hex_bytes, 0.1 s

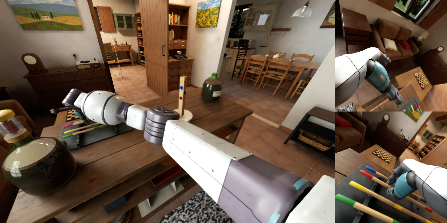R -522 469 621, -8 99 11, -49 -14 86, 7, tips 21 44 153, 34 71 155, 9 71 155. L -692 166 110, -2 51 86, 93 -31 20, 119, tips 21 14 152, 30 -130 154, 6 -130 154. Base. Camera 524, 0 55 84, 100 0 0

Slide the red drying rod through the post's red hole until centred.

7707B27607D880E7E4FFF800800800800800800800800800800800800800800800000800800800800800800800800800800800800
